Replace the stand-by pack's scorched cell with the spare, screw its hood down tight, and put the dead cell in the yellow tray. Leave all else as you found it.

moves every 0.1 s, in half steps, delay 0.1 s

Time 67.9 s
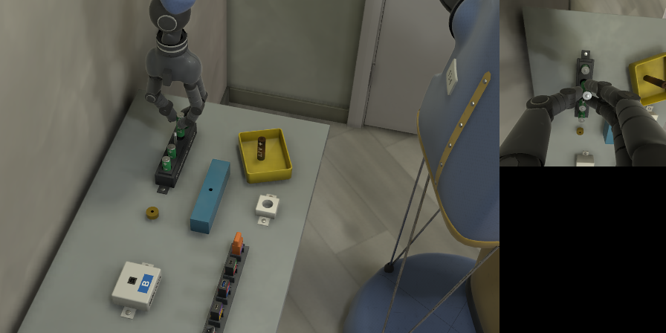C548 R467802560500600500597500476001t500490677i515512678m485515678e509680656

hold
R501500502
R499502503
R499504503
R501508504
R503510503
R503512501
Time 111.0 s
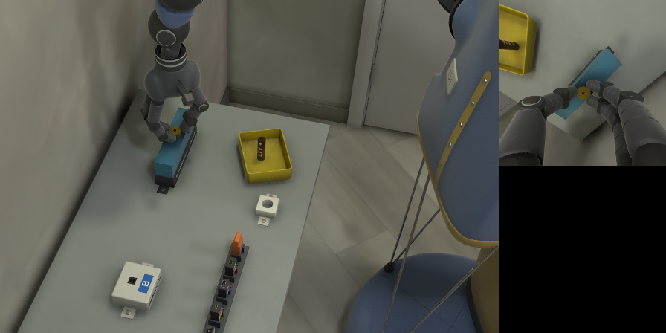C548 R466805553500600500405500467014t500479676i515516678m485516678e500698656

R501498502500534500500
hold
R501498502500500500500
R501498504
R501496504t500505498i500496499m500496499
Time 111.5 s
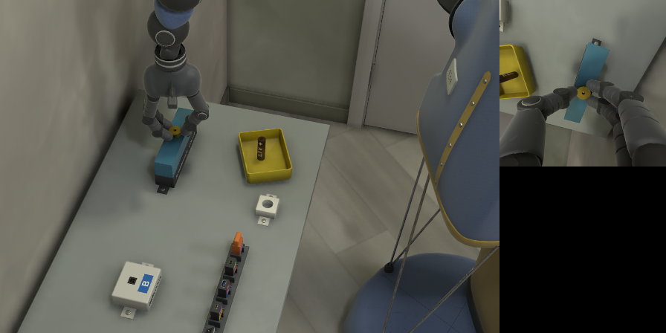C548 R466805552500600500400500498014t500479676i515516678m485516678e498703656

R501494504t500499500i500499500m500499500
R501492504t500498500i500501500m500502500
R501492504t500498500i500503500m500503500
R503492503500480500500t500497500i500504500m500504500e501482489
R503496503500446500500t500493500i500510500m500509500e502476487
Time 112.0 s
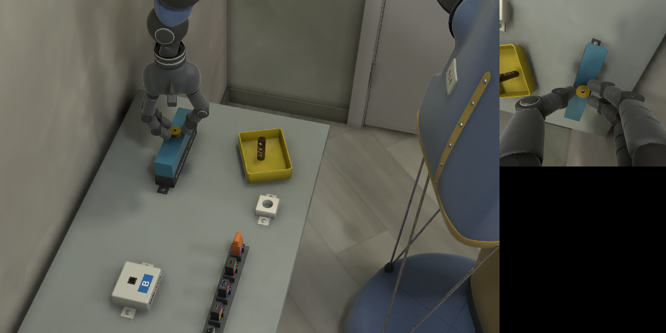C548 R466804553500600500400500496020t500476677i515518678m485518678e498702656

R503498501498420501500t500495500m500508500e501480485
R503500501500410500500m500506500
R503500501500406500500
R503500501500406500500e496494487
R503500501498404501500
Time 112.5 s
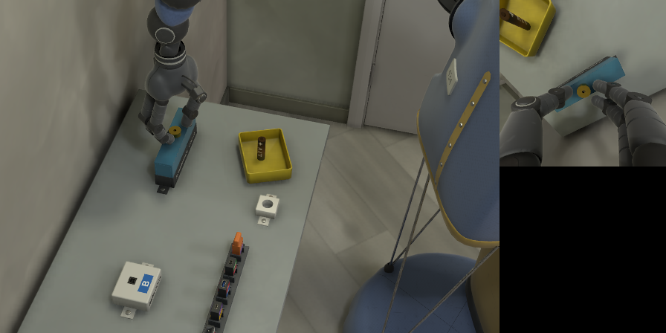C548 R466804553500600500430500428034t500471677i515527678m485527678e500696655

R503498501498404501500e499486485
R501500502500404500500
R501498502500404500500
R503500501500402500500e497490484
R503500501500400500500
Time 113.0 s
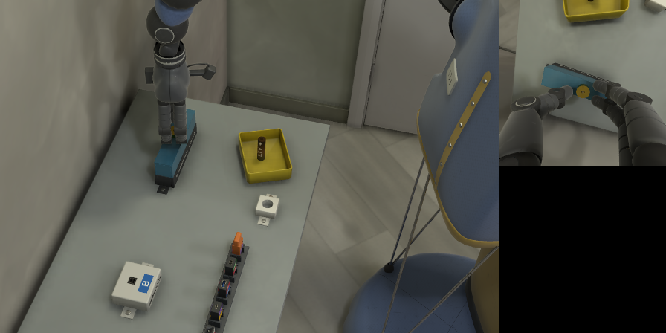C548 R466804553500600500502500400034t500471677i515527678m485527678e502692654

R503498501500400500500e498486482
R501498502498400501500
R503498501498400501500e499486485
R503500503500400500500
R503498501501400502500
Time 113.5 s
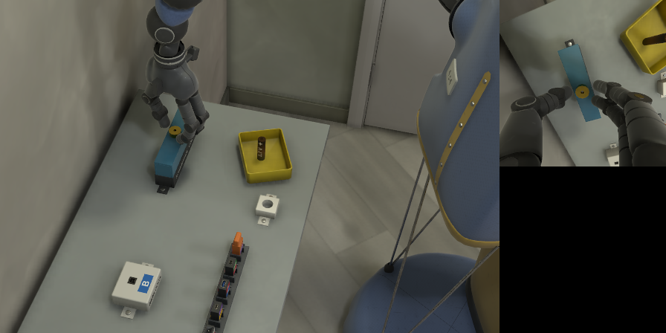C548 R466804553501600500586499449034t500471677i515527678m485527678e503687653

R501498502501400502500e498486482
R501500504500400500500
R503500501498400501500e500484481
R503500501498400501500e498492486
R503498501500404500500
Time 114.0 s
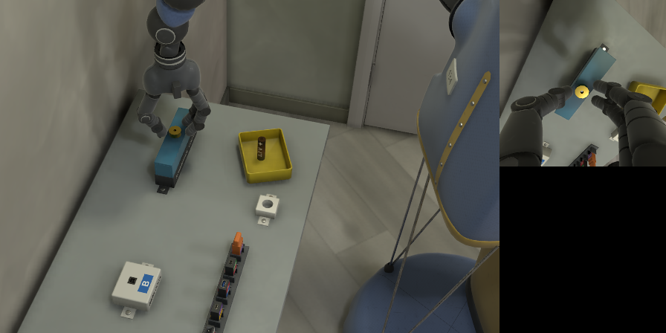C548 R466804553500600500592500538034t500471677i515527678m485527678e505681650

R501500504500408500500
R501498502500406500500
R503498501498402501500
R503498501498400501500
R503500503500400500500e500486479
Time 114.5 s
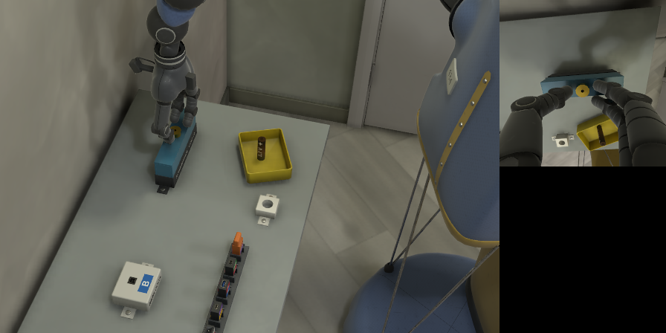C548 R466804553500600500529500596034t500471677i515527678m485527678e506678649

R503500501500400500500
R502498499500398500500
R501498502498400501500e501484479
R501500504498400501500
R503500503500400500500
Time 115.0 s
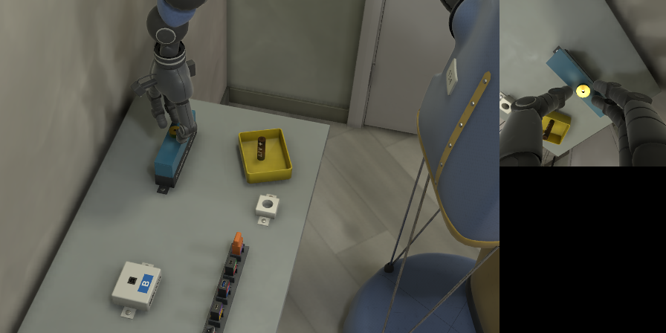C548 R466804553500600500441500581034t500471677i515527678m485527678e509672646

R503500501500400500500e500484473
R503498501498400501500
R503498503498430501500
R503498503500470500500
R501500502500494500500
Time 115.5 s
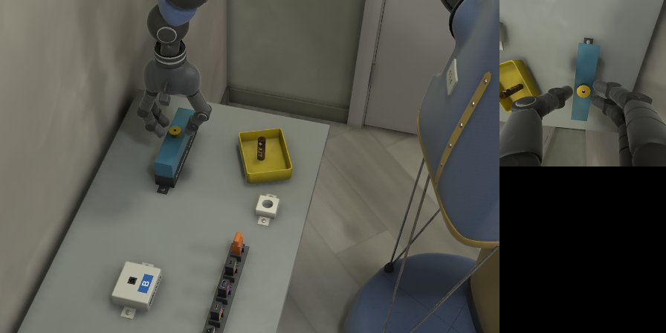C548 R466804553500600500401500516034t500471677i515527678m485527678e512666643

R501500502
Rt500502500i500498500m500498500
R503504501t500505500i500494500m500495500
R501508502t500505500m500495500
R501508502t500505500i500494500m500495500
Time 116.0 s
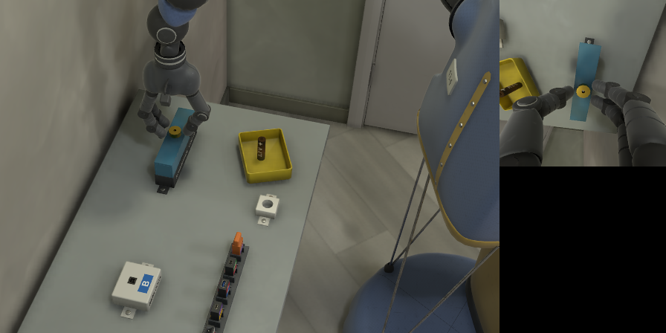C548 R466804553500600500401500515028t500474677i515524678m485524678e511666643

Rt500505500i500494500m500495500
Rt500502500i500494500m500495500
Rt500499500i500494500m500495500
Rt500499500i500494500m500495500
Ri500499500m500495500
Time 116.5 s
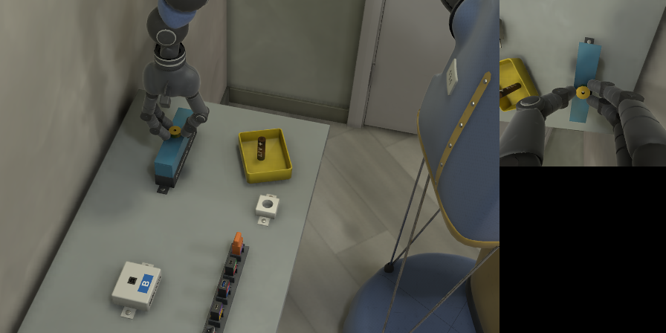C548 R466805553500600500401500515018t500476677i515517679m485517678e511667643

Rt500502499i500497498m500499499
Rt500513496i500490496m500492497
R503500501500528500500t500520492i500483493m500486494e477538506
R503500501500568500500i500484494
R501500504500590500500t500519492i500484494m500484494
R503498503500598500500t500521491i500482493m500483493
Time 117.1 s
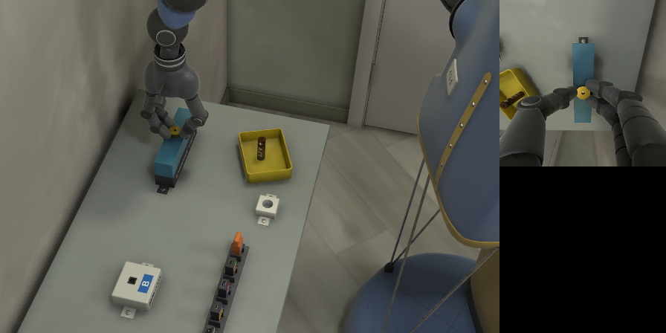C548 R466805552500600500407500537013t500479676i515514678m485515678e509672645

R503498501500598500500t500524489i500481492m500482492
R503500503500598500500t500525489i500480491m500481492
R503500503500598500500
R503500503500598500500e482526495
R503498503500598500500
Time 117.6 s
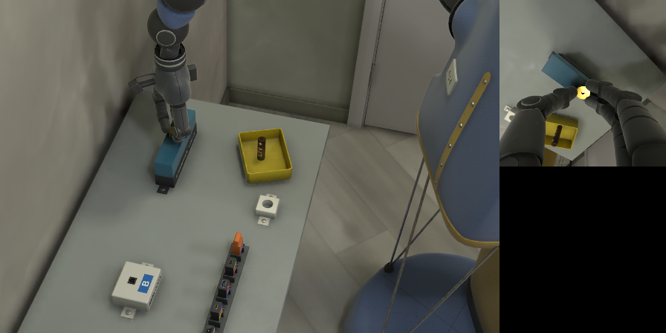C548 R466805552500600500472500596012t500479676i515514678m485514678e506679649

R503498501500596500500e487518492
R503500503500592500500e490510489
R503498503500590500500
R503498503500594500500e485522494
R503500503499596498500
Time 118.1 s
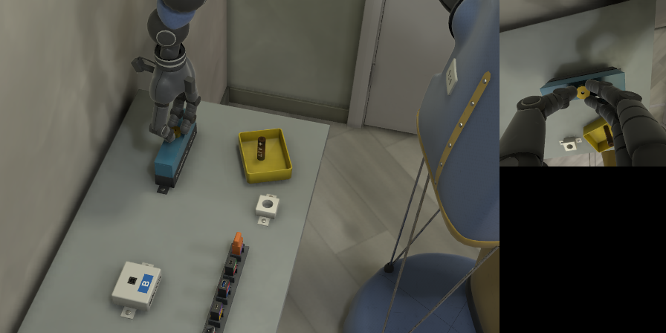C548 R466805553499600500556500583012t500479676i515513678m485514678e505682651

R503498503499598498500e484526495
R503498503500598500500
R503500501500592500500
R503498501500584500500e489518491
R503498501500576500500e493500485
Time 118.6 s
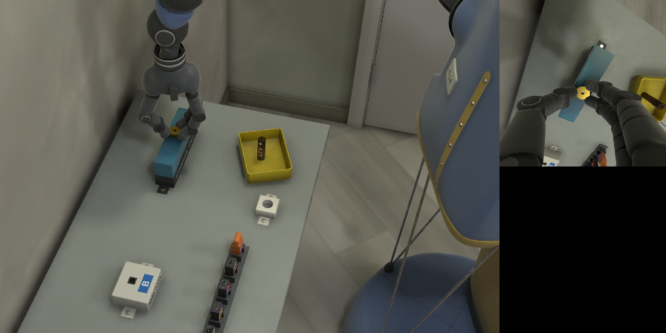C548 R466805553500600500600500510012t500479676i515513678m485514678e503688653

R503498501500572500500
R503498501500572500500e490508489
R503498501500572500500e498488482
R503498501500572500500e500484481
R503498501500572500500
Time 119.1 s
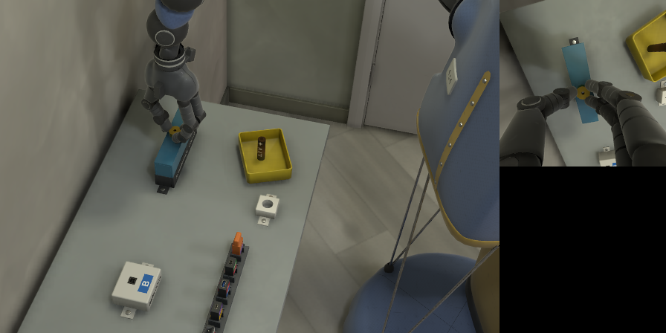C548 R466805553500600500583500445012t500479676i515513678m485514678e503686652

R503498501500572500500
R503498501500572500500e486522496
R503498501500572500500
R503498501500572500500i500481492m500480491e492504490
R503498501500572500500e499486484
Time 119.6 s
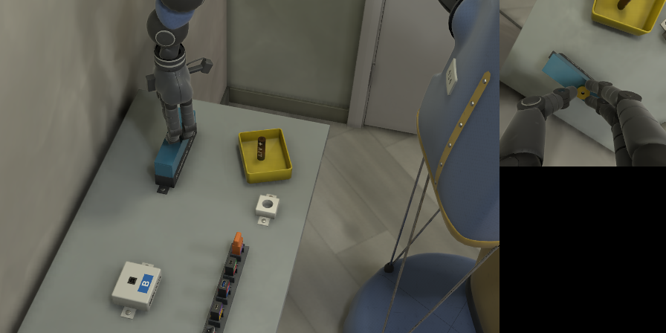C548 R466805553500600500532500405012t500479676i515513678m485514678e503688652

R503498501500572500500e498490486
R503498501500572500500
R503498501498572501500e489520497
R503498503498572501500
R503498503500572500500e489516493
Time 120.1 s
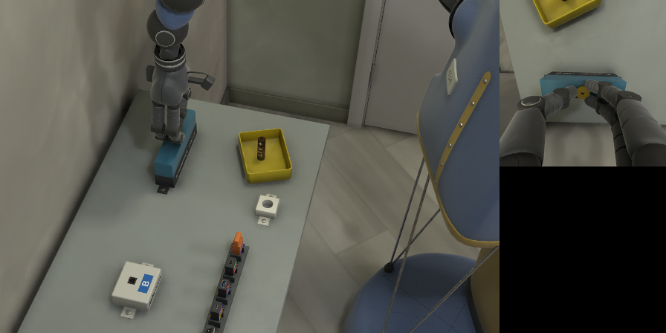C548 R466805553500600500466500406012t500479676i515513678m485514678e503687652

R503498501500572500500e496490482
R503498501500572500500e498486482
R503498501500572500500
R501498502500574500500e488518495
R501498504500564500500
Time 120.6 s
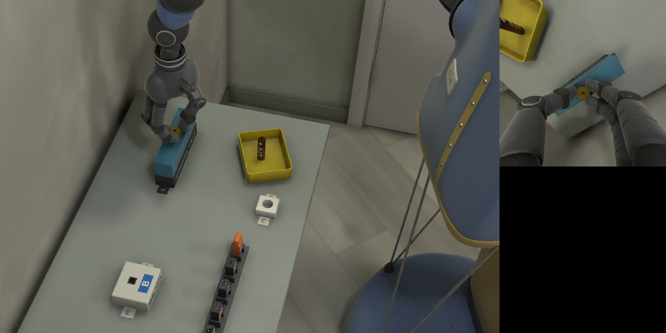C548 R466805552500600500415500447012t500479676i515513678m485515678e503686652

R503498503500542500500
R501498502500526500500
R501498502500522500500
R503498503500522500500t500520491i500484493m500484493
R503498501498520501500t500517493i500487495m500486494e484540501
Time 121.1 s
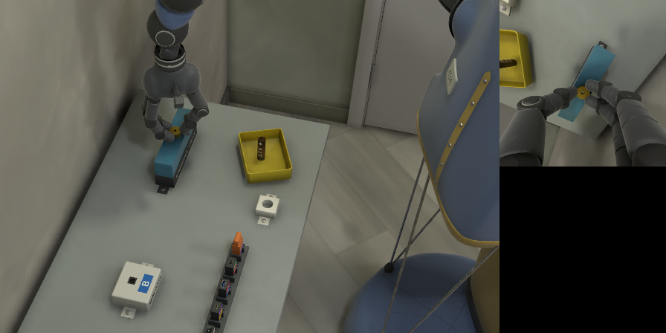C548 R466805552500600500402500481012t500479676i515513678m485514678e502688653

R503500501500520500500t500518492i500486494m500485493e468586512
R501498504500516500500t500521491i500484493m500483492e466598513
R501498504500508500500t500523489i500482492m500480491
Rt500521491i500484493m500483493
R503498503t500524489i500482492m500482492
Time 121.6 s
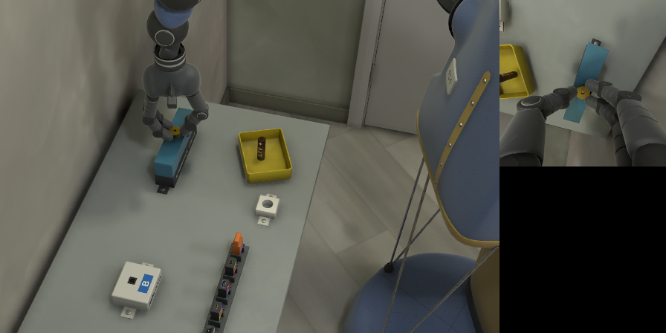C548 R466805552500600500400500498012t500479676i515513678m485514677e498703657

Rt500525488i500481491m500480491
Rt500513495i500490496m500490496
R503494503t500499500i500499500m500499500
R503492503t500498500i500501500m500501500
R503492503t500497500i500502500m500502500
R503492503500480500500t500497500i500503499m500503499e501476485
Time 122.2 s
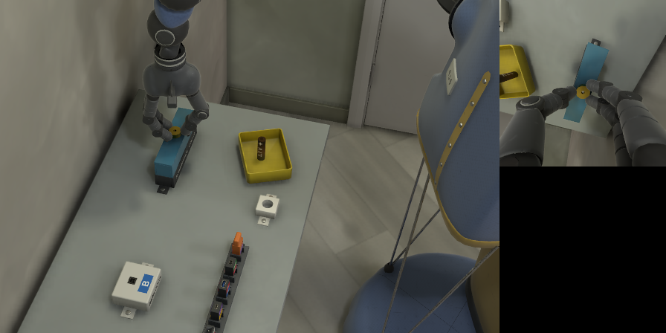C548 R466805552500600500400500498016t500478677i515515679m485516678e498703657

R503494503500444500500t500493500i500511499m500510499e506458481
R503496501500418500500i500513499m500510500
R503500501500408500500t500497500i500509499e499484484
R501500502500404500500i500503500
R501498502500402500500e498490486
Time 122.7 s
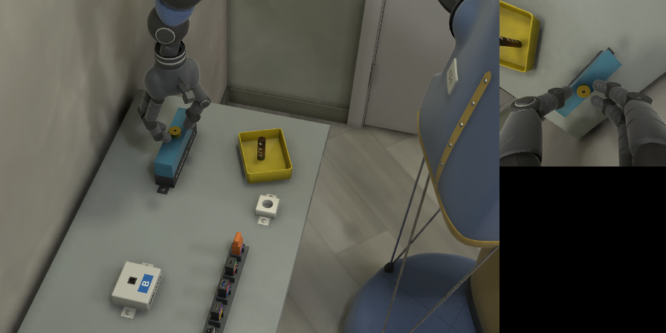C548 R466804553500600500414500449034t500470677i515528678m485526678e501695655

R503498501498402501500e499488485
R503498501498402501500i500499500
R503500501500402500500
R503500501500404500500e496488482
R501500502500402500500
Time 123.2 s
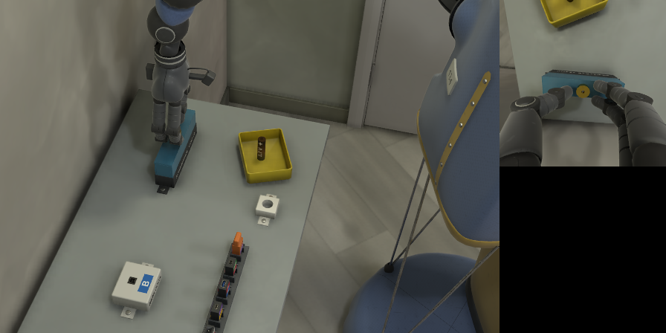C548 R466804553500600500488500401035t500470677i515528678m485527678e502690654

R501498502500402500500e499486484
R503500503500402500500
R503500501500402500500e499486484
R503498501498424501500
R503498501500464500500
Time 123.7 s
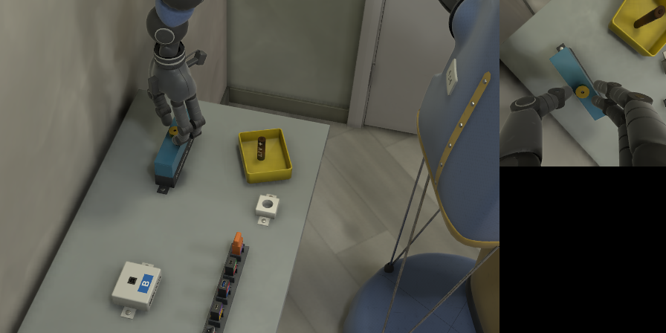C548 R466804553501600500571500429035t500470677i515528678m485527678e504685652

R503500501500490500500
R501500502
hold
hold
R503502501t500505500i500495500m500495500
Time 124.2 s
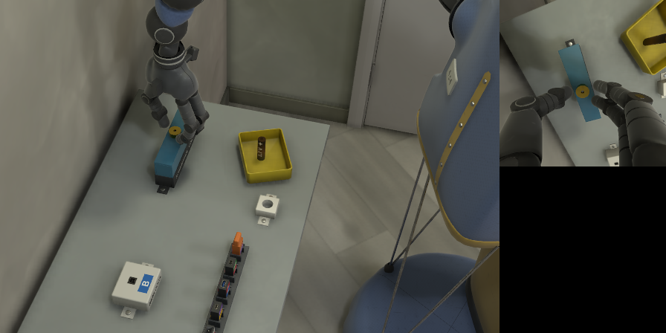C548 R466804553501600500581500442035t500470677i515528678m485527678e504684651

R501506502
R501506502t500505500i500495500m500495500
Rt500505500i500495500m500495500
Rt500505500i500495500m500495500
Rt500505500i500495500m500495500
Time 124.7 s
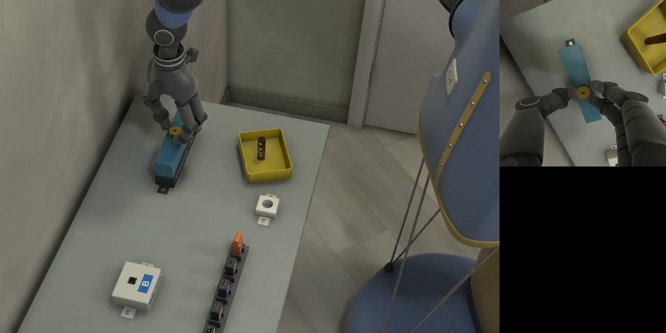C548 R466805553501600500581500442021t500477677i515521678m485521678e504685651

Rt500499500i500495500m500495500
Ri500495500m500495500
Ri500495500m500500499
R501500502500506500500t500507498i500497499m500497499
R501500502500530500500t500518494i500491496m500490496
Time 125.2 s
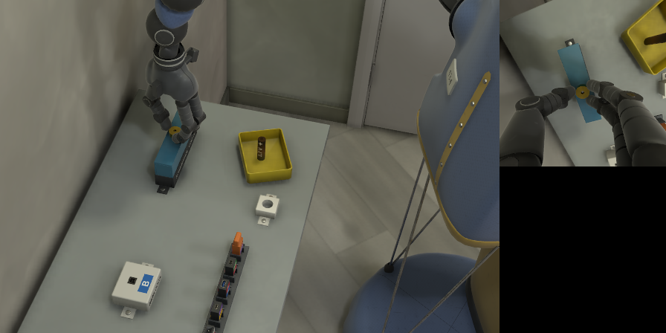C548 R466805553501600500581500441018t500476677i515516679m485517678e504685651

R501500502500558500500t500521492i500488494m500485495e488518495
R503500503500570500500i500487494m500487495
R503500501501574502500t500520491i500485493m500486494e488518495
R503500501500574500500t500519492i500486494e494500487
R503498501500574500500t500520491i500485494e499486484
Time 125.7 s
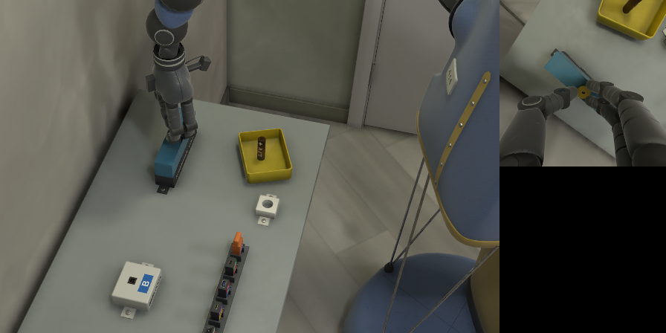C548 R466805553500600500538500408013t500480676i515515677m485515678e503687652

R503498501500574500500t500522490i500484493m500484493e496496487
R502500499500574500500t500525488i500482492m500482492
R500500500498574501500m500481492
R499500503498574501500t500524489i500485494e489522497
R499500503500576500500i500486494e491510492
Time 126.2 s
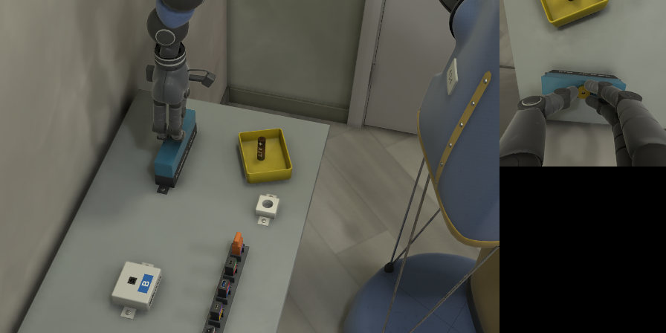C548 R466804553500600500473500404010t500481675i515512677m485516678e503687652

R498502501500572500500m500479491e497490484
R499504503498556501500t500518492i500490495m500481492e499488484
R497504503499536503500t500514495i500494497m500484493
R497508505500528500500t500507498i500495497m500489496
R501500502500500500500
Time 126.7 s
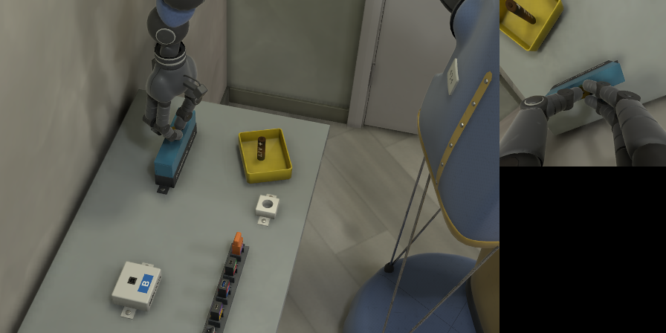C548 R466804552500600500431500428001t500488672i515509676m485514677e504684651

Rt500508497i500493497m500488495
R501502504
Rt500510496i500493497m500487495
Rt500511496
Rt500512495i500492496
